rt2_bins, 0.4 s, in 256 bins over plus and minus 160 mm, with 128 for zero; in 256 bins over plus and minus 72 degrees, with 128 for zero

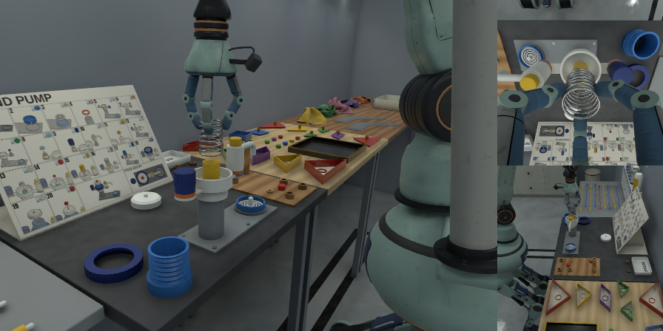R 328 184 241, 0 0 -100, 50 86 0, 40, tips 0 -28 146, 25 14 146, -24 14 146. Base. Camera -79 701 376, 50 -81 -31, -84 -54 4

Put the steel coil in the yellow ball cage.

0 127 128 127 128 128 128 209 128 128 128 128 128 128 128 128 128 128 128 128
